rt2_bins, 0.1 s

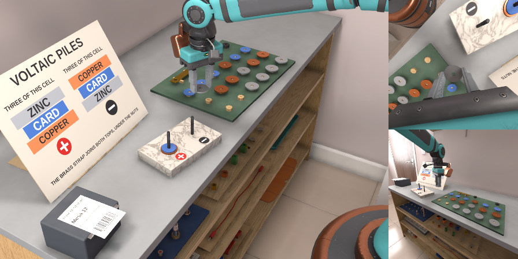R 639 272 106, 0 0 -100, 14 99 0, 40. Camera -182 1039 775, 60 -54 -59, -67 -75 1

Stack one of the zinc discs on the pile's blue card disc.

0 119 148 128 128 128 128 185
